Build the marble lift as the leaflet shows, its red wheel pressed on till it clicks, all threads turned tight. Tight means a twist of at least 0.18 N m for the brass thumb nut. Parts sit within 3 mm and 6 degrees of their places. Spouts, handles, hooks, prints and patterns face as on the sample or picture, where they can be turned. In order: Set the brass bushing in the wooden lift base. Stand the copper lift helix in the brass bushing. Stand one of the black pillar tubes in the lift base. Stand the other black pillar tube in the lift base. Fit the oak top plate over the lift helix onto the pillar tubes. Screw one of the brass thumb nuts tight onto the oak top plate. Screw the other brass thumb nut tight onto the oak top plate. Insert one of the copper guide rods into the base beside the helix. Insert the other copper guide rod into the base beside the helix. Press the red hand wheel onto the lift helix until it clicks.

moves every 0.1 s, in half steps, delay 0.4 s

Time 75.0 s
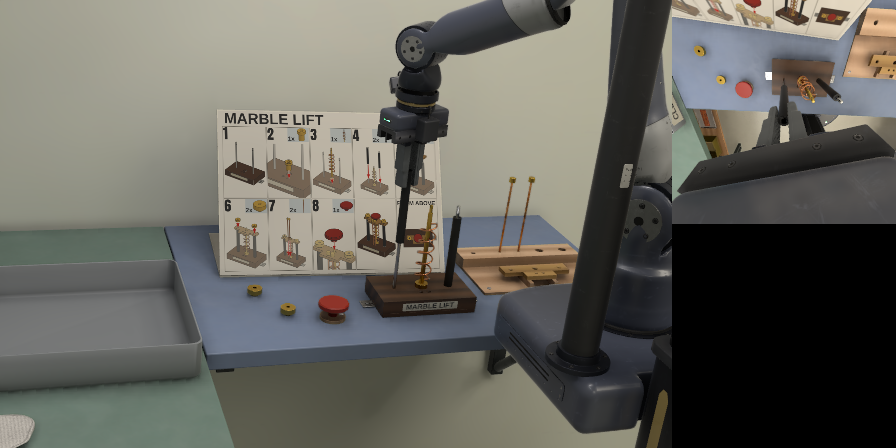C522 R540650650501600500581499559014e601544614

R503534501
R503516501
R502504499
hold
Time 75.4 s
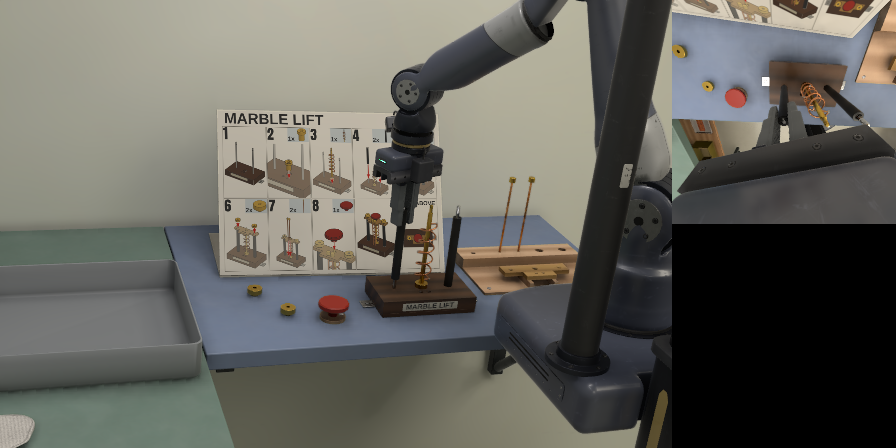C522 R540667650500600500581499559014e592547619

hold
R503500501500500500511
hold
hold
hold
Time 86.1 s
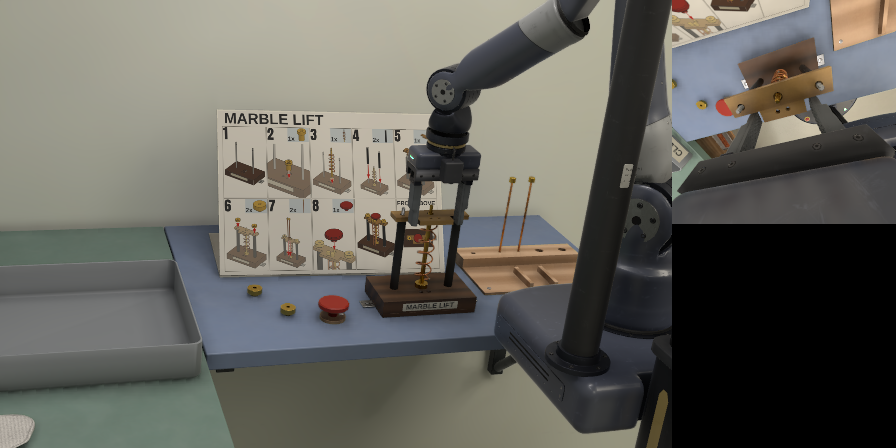C522 R554661648500600501596500528070e604543614

R484464488500488500500
R465474479500480500500
R441486469500468500500
R423496461500460500500
R410504459500456500500
R406510464500456500500
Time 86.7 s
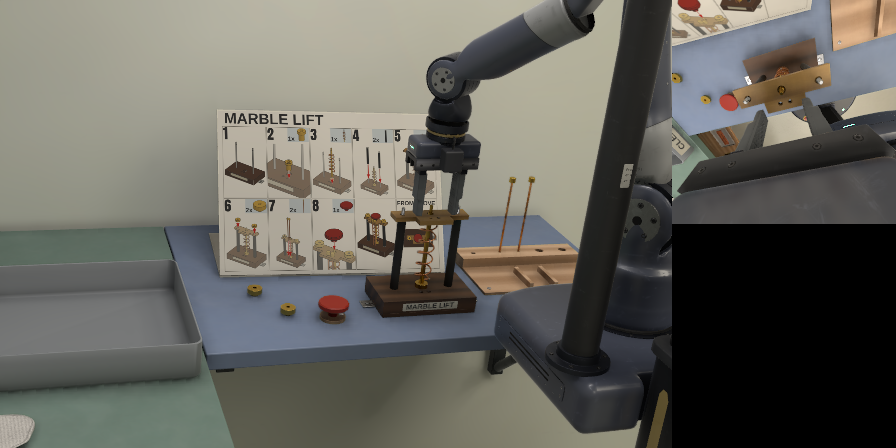C522 R551655646500600501594500534044e606542611

R404514469498456501500
R405520474498454501500
R409530481500456500500
R412542488500456500500
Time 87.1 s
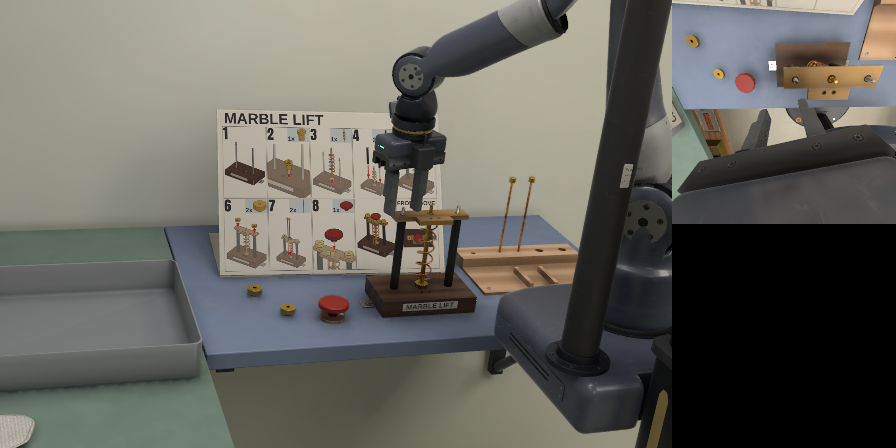C522 R534654638501600501580499560042e594545612

R418556493498456501500
R429570497499456503500
R444580499499456503500
R459588500501456502500
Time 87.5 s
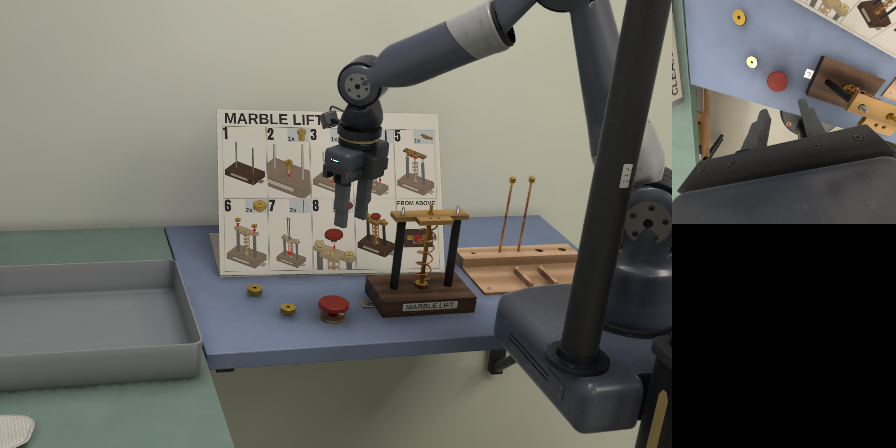C522 R511661633501600501552498585042e577554613

R473594501501456502500
R484590500499460503500
R494572501498472501500
R498550501500484500500
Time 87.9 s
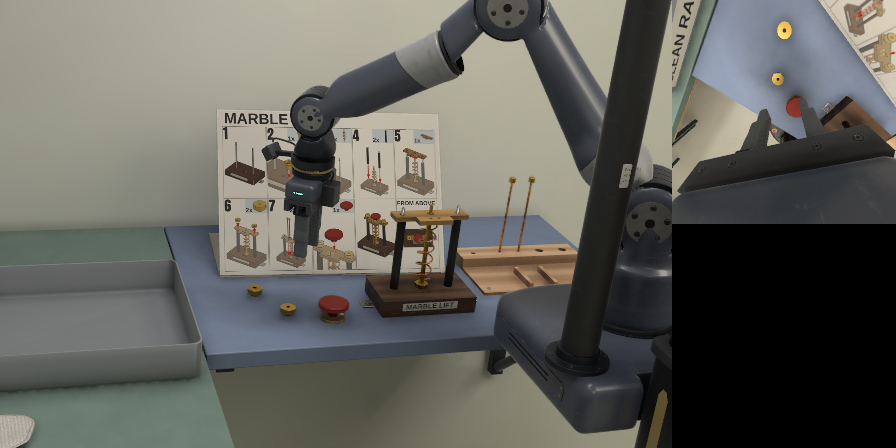C522 R497679633501600501521499598042e562567616

R503524501501492502500
R503508498
hold
hold
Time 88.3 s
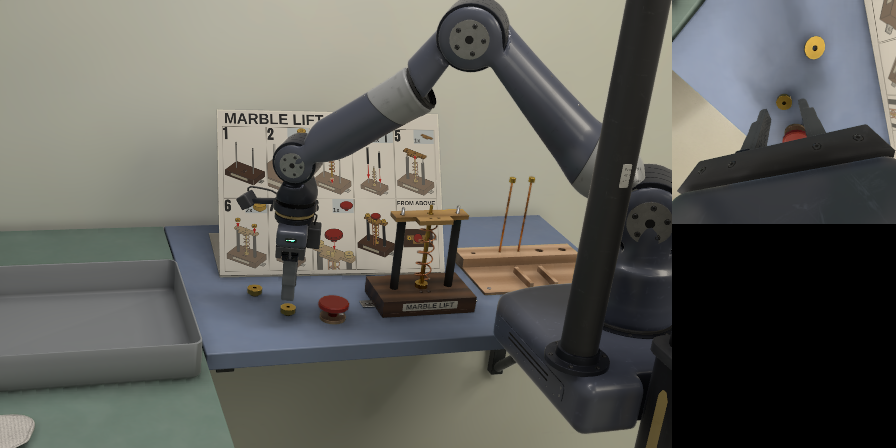C522 R495694633501600500500500600042e554577618

hold
R501498502
R501504502
R502512499
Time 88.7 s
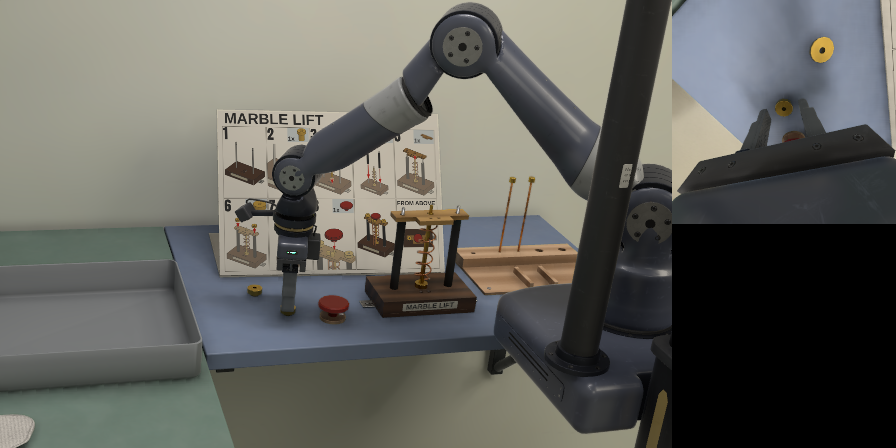C522 R495696633500600501497499600042e554577618

R503518498
R503520498
R503514501
hold
R502500499
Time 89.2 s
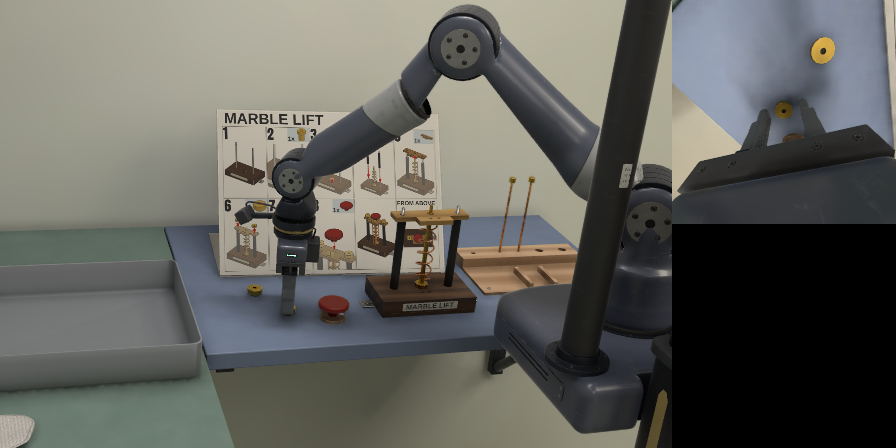C522 R495699633500600501497499600042e553579618

R502500499
hold
R503498501500502500460
R503498501500502500460
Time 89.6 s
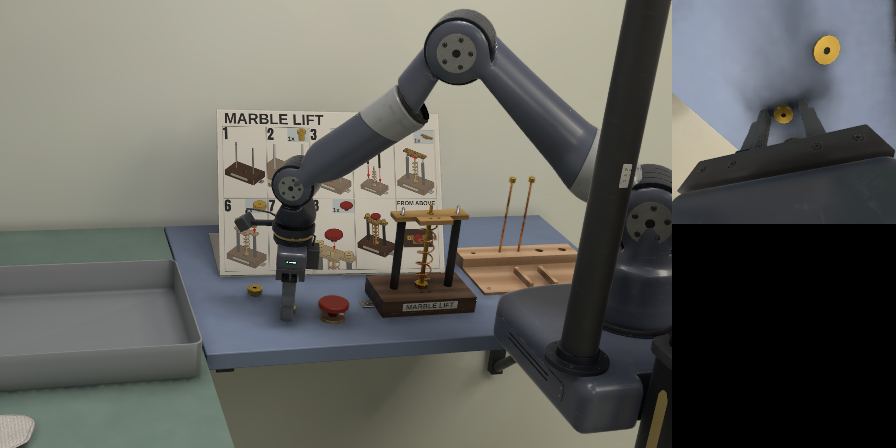C522 R495701632500600501497499600042e552580618

R502498499500500500460
R502498499500500500467
hold
hold
hold
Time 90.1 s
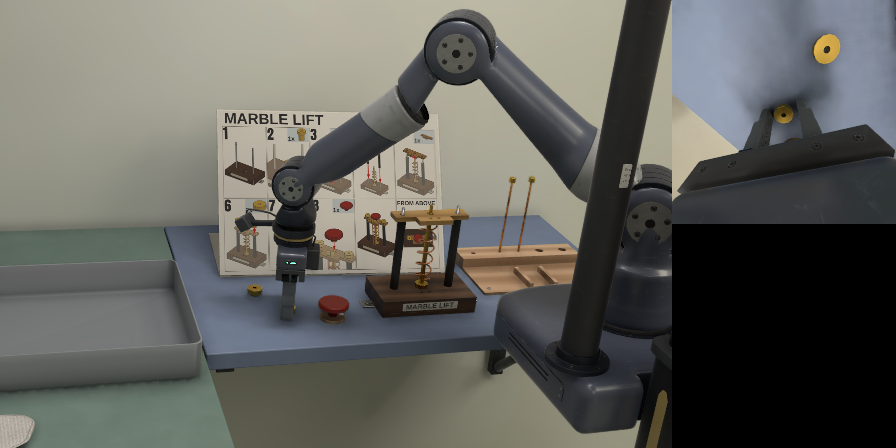C522 R495701633500600501498499600028e552580618

hold
R503474501500484500500
R503448501500466500500
R508432502500450500500
R514432504500440500500
R521432509500436500500
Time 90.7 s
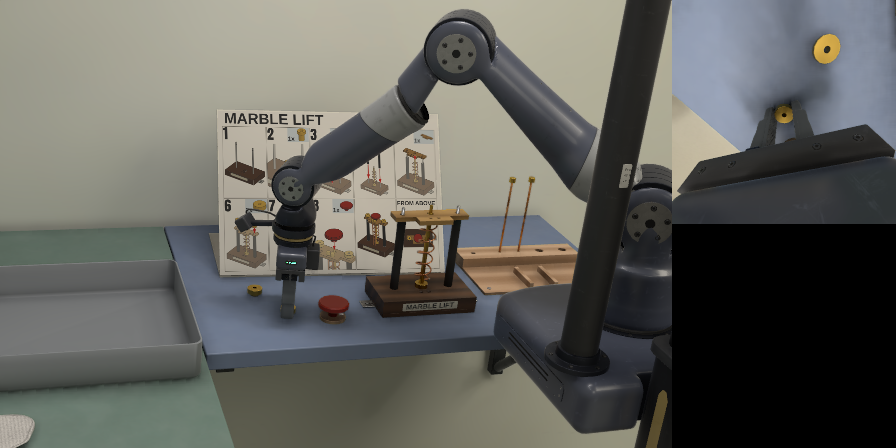C522 R495700633500600500497500600024e552579618

R529434511500436500500
R535440513500436500500
R543444515502436499500
R548450519502434499500
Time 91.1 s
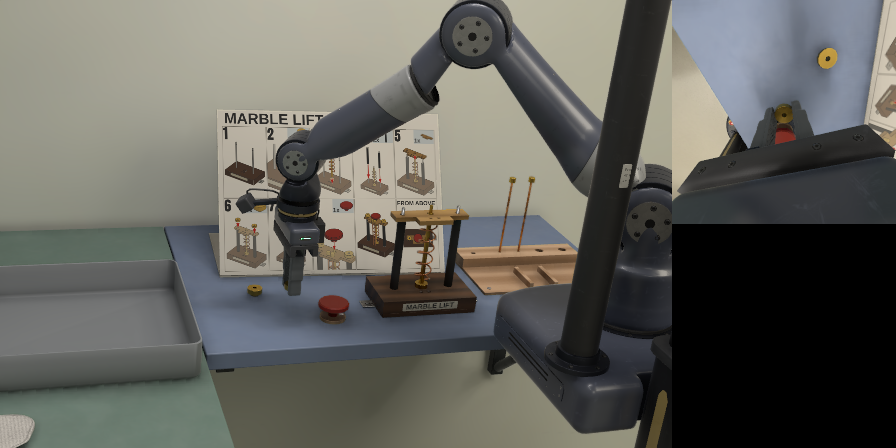C522 R497686633500600501459500591024e560570617

R550456520500436500500
R556458521500434500500
R555458520500436500500
R555460520502436499500
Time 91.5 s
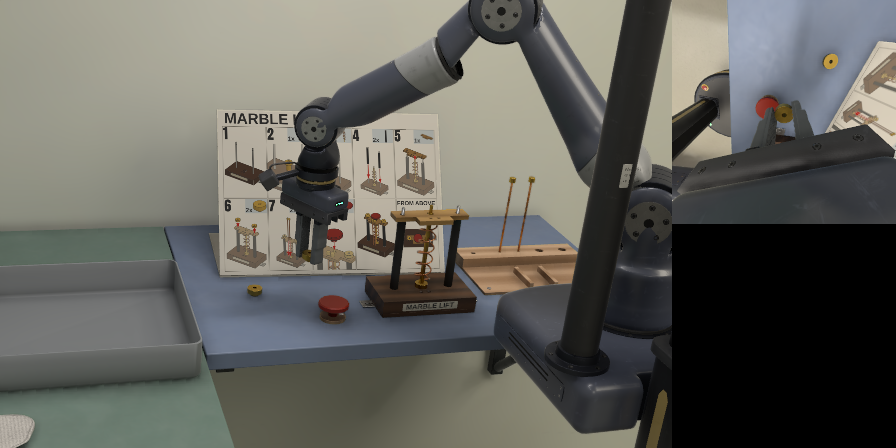C522 R506673637500600501418500557024e569560617

R556460521501436497500
R556460521499436498500
R556462521500436500500
R557462520500434500500
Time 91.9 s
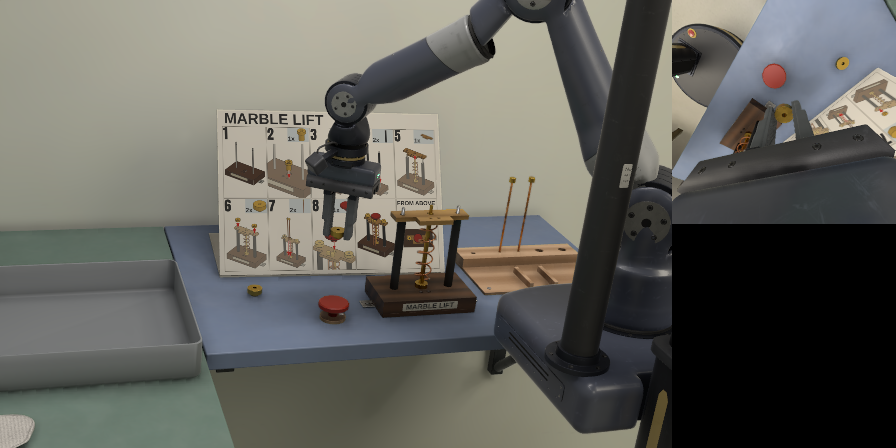C522 R516665641500600501402500518024e580553617

R556464521500436500500
R556472521500440500500
R553482521502444499500
R537498513502460499500
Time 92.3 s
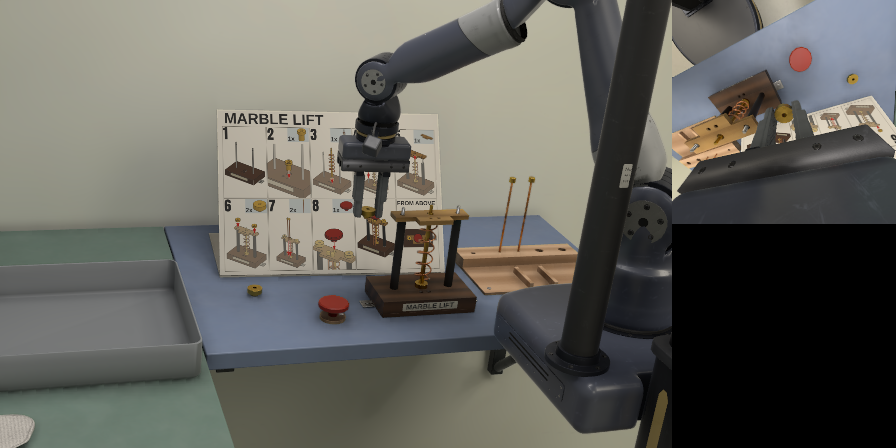C522 R528657645500600501405501470024e592547616

R520514507500478500500
R508514502
R503506501500498500500
hold
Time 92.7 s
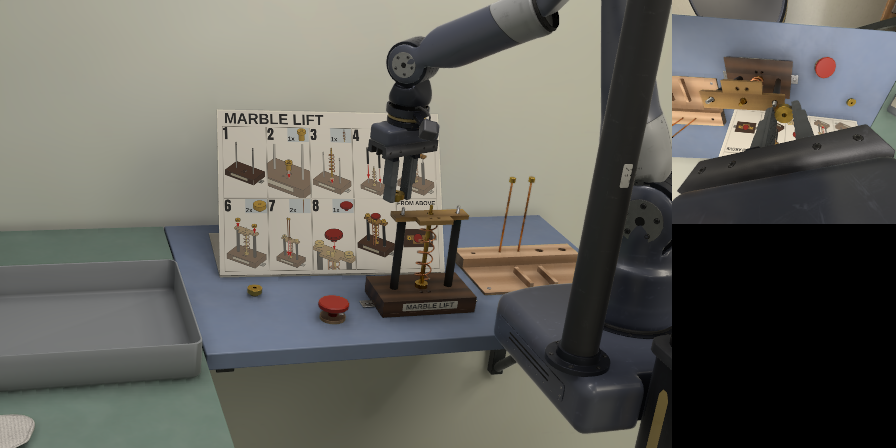C522 R540652650500600501427501431024e600544614

hold
hold
R503502501
R503508501500498500500
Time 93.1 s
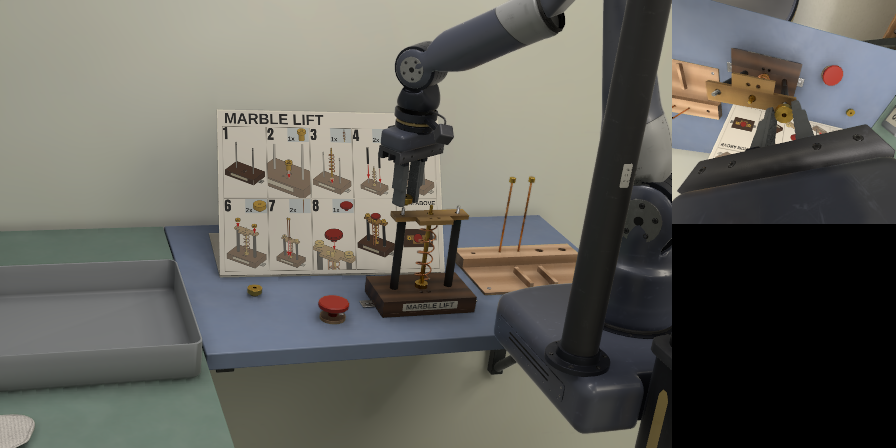C522 R541654650500600501430501429024e599544615

R502510499
R502508499
R503506501
R503508501
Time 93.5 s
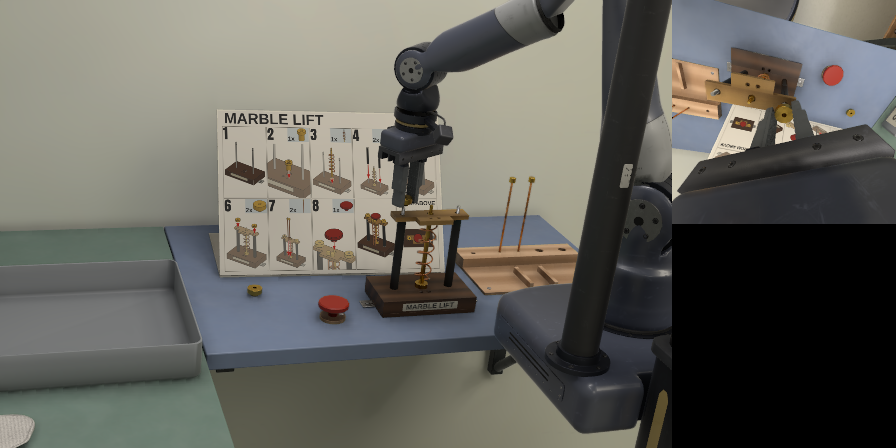C522 R541655650501600501430501428024e599544615

R502508499
R502508499
hold
hold
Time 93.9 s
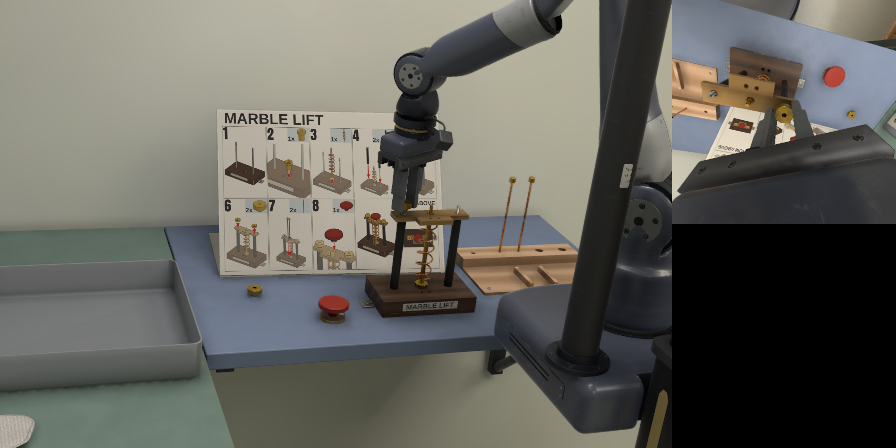C522 R541657650500600501430501428024e598545616

R503498501
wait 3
R502500499500550500504
R502502499500600500500
R500502500500620500500
R500502500500622500500
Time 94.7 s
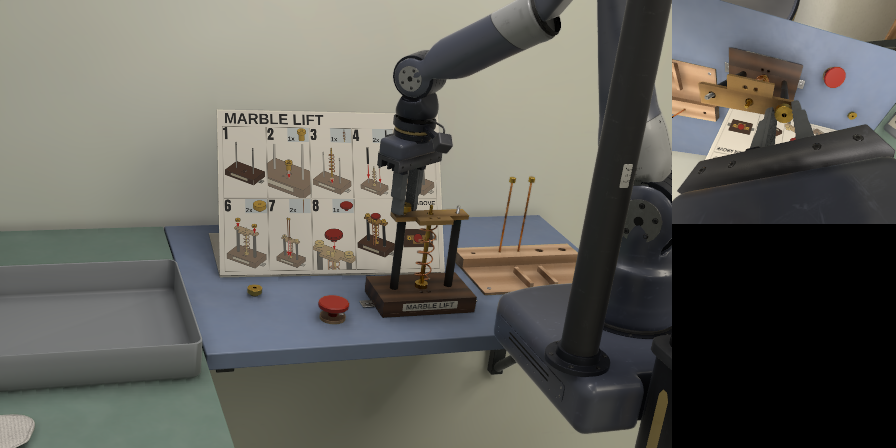C522 R541657650501600501430501428024e597545616

R501502502501622502500
R501502502501620502500
R501502502500620500500
R501502502500620500500
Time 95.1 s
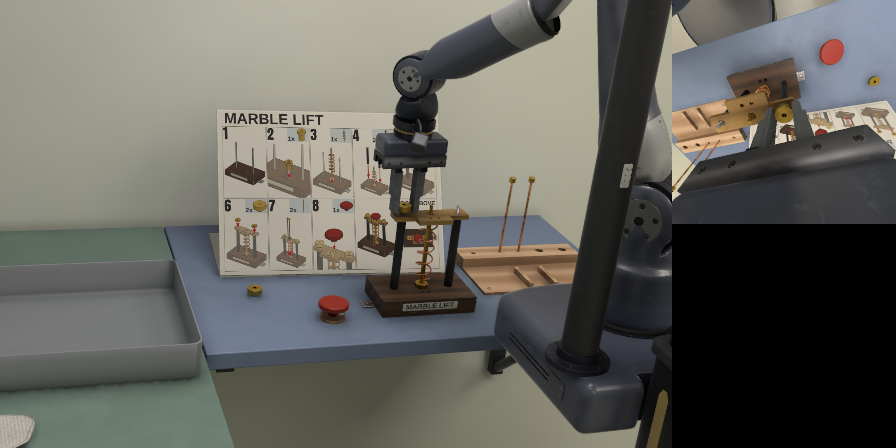C522 R540657650501600501400501501025e597545616

R501502502501620502500
R501502502500620500500
R501502502500622500500
R501502502501622502500
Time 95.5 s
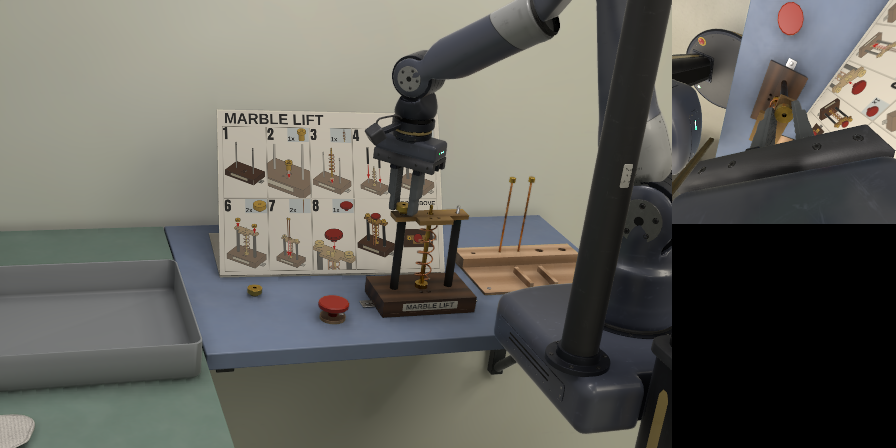C522 R540657650501600501430500571025e597545616

R502502503500622500500
R504502502500620500500
R504502502501620502500
R503502501500620500500
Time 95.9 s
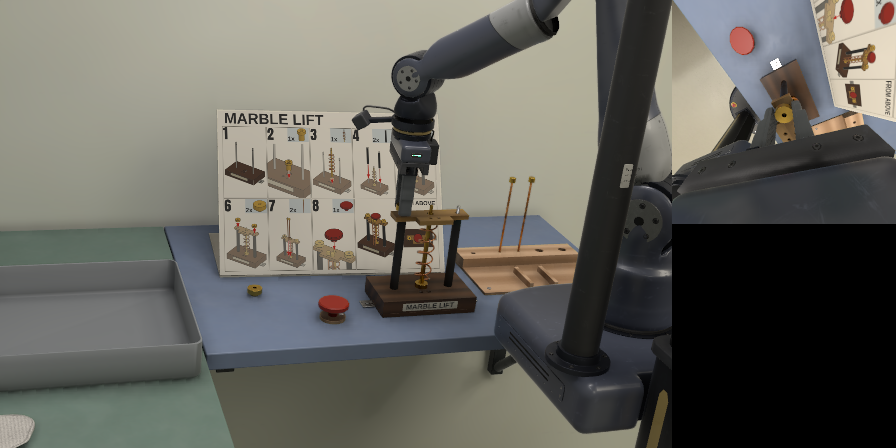C522 R540658650501600501512499599025e597545617

R503502501500620500500
R503502501500620500500
R503502501500620500500
R503502501500620500500
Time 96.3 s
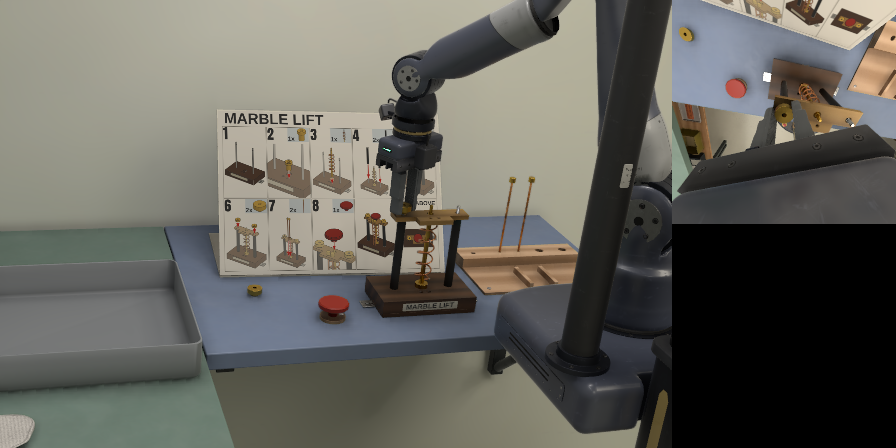C522 R540658650501600500585499552025e597545617

R503502501500622500500
R503502501500620500500
R503502501500620500500
R503502501500620500500
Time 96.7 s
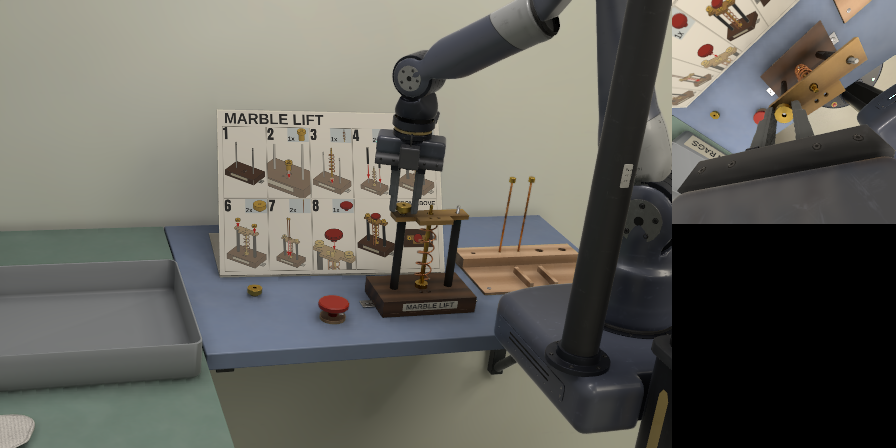C522 R540658650501600500590500456025e597545617

R502502499500620500500
R502502499500612500510
R500502500500570500500
R501502502500520500500
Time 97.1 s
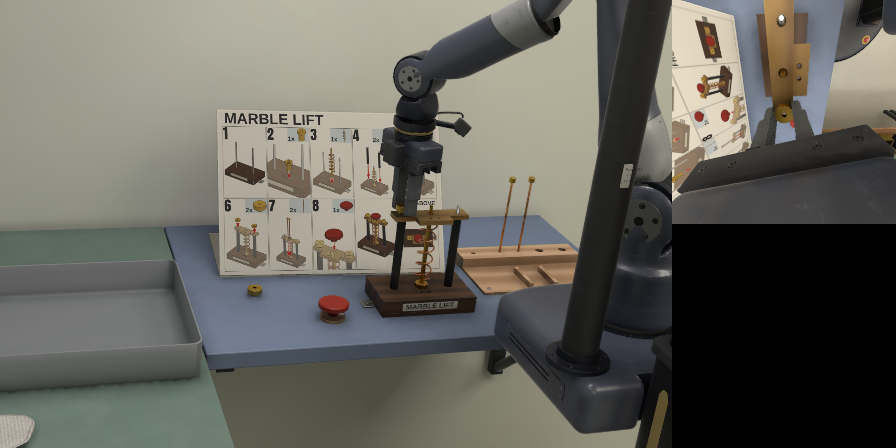C522 R541658650500600500532500405025e597545617

R501498502500456500500
R502498499500406500500
R502498499500384500500
R502498499500382500500
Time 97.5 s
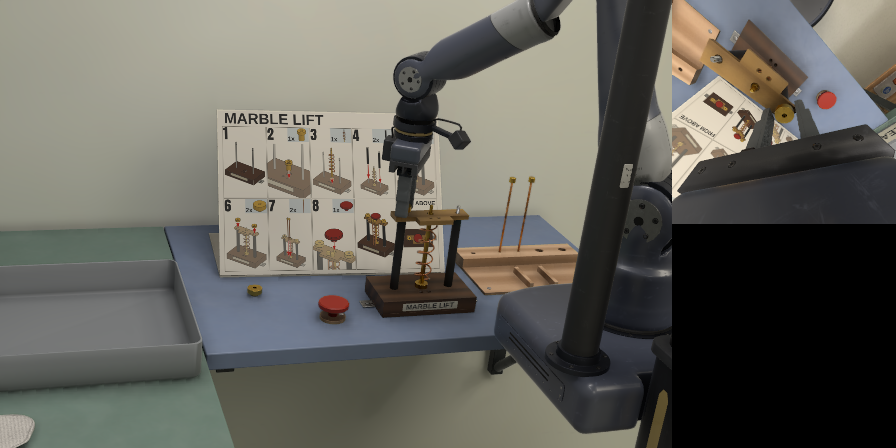C522 R540658650501600500470501405035e597545617

R503498501500380500500
R503500501500378500500
R503500501500380500500
R502500499500382500500
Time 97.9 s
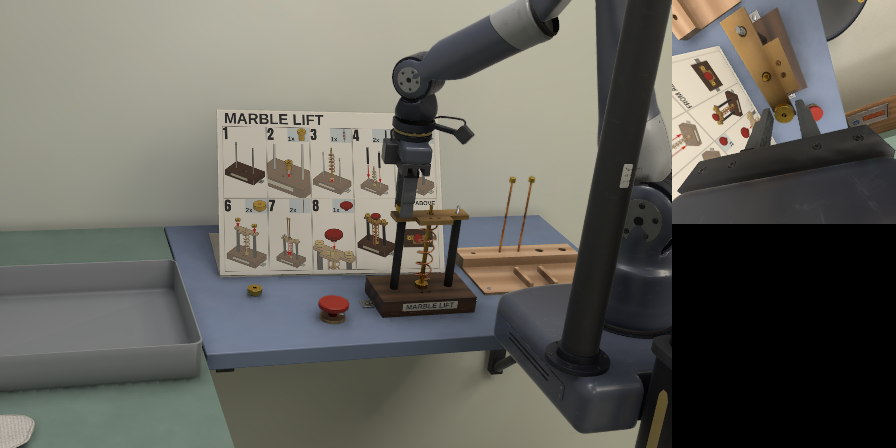C522 R540658650501600501545500411035e597545617

R502498499500380500500
R503498501500380500500
R503498501500380500500
R502500499500380500500
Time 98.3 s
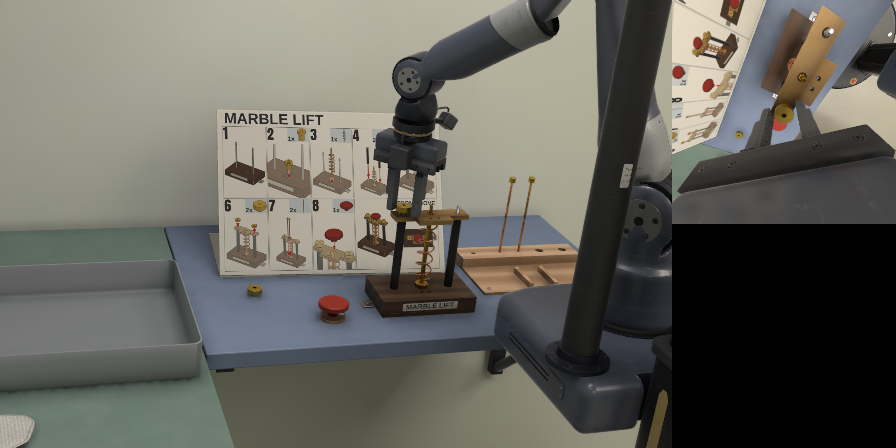C522 R540658650501600501598499480035e597545617

R502500499499380498500
R503500501499380498500
R501498502500380500500
R502498499500380500500
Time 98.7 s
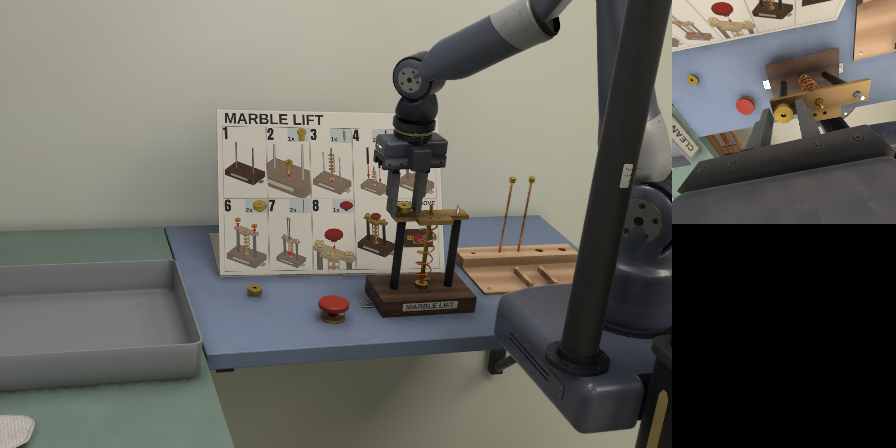C522 R540658650500600501583499555035e597545616

R502498499500378500500
R503500501500380500500
R503500501500380500500
R503500501500388500500
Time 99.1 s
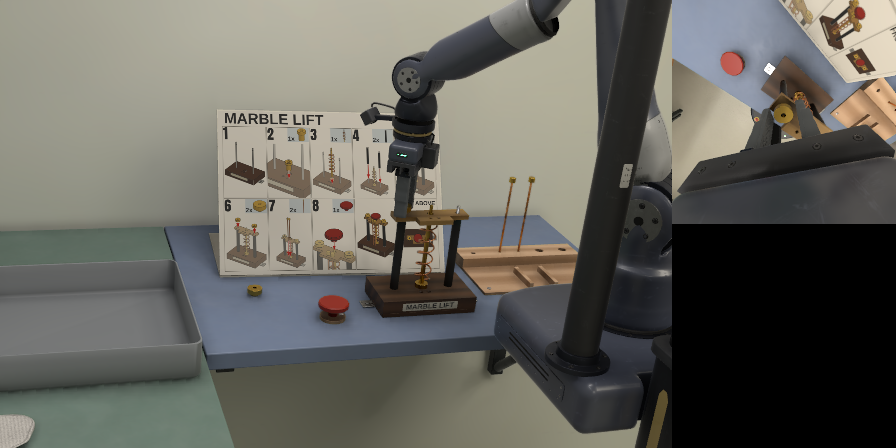C522 R540658650501600501498499600035e597545617

R502498499500428500500
hold
hold
R503500501500500500500
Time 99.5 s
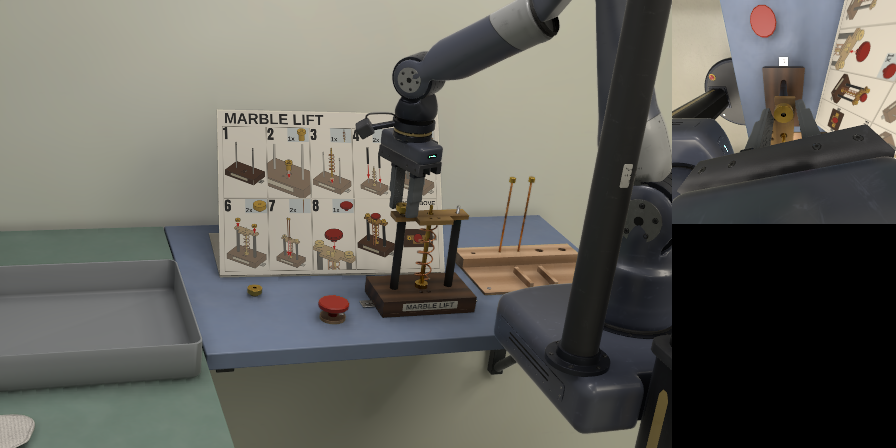C522 R540658650501600501429500570035e597545617

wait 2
R502498499500502500485
R502498499500512500500
R503498501501552502500
R503498501501594502500
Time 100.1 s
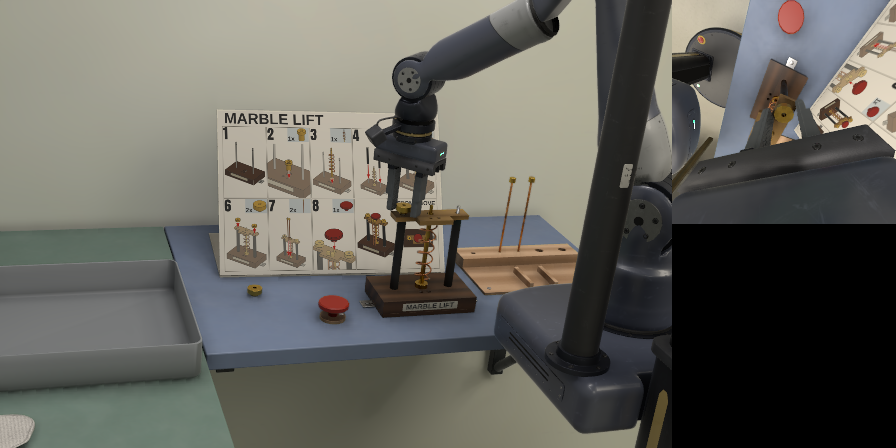C522 R540658650501600501415500553035e597545617

R503498501500616500500
R503498501500620500493
R503498501501620502504
R503498501501614502500
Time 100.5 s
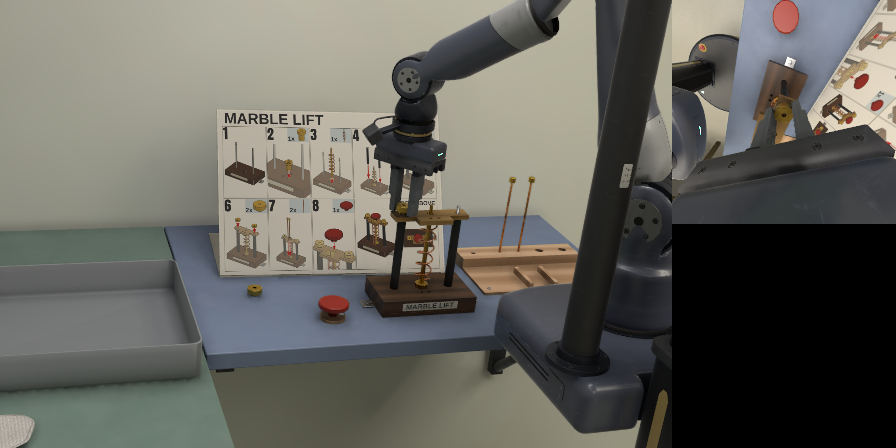C522 R540658650501600501440500580024e597545617

R503498501500588500500
R503498501500558500500
R503498501500544500500
R503498501500540500500
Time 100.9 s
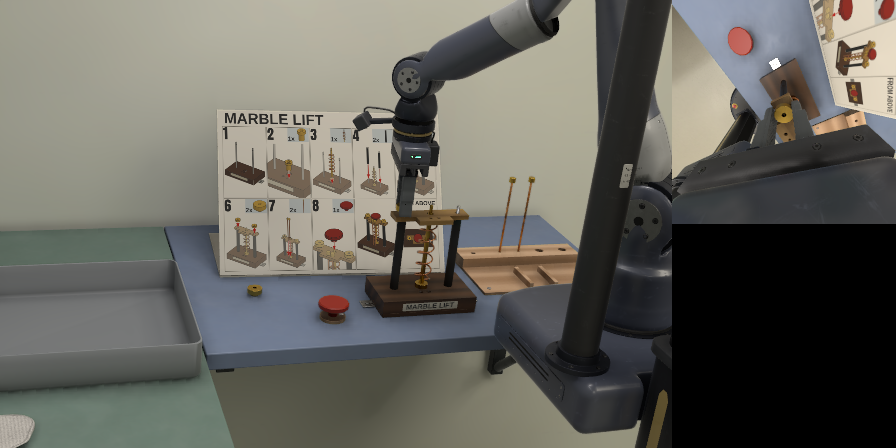C522 R540658650501600501523499597024e597545617

R503498501500538500500
R503498501500544500500
R503498501500572500500
R503498501500602500500
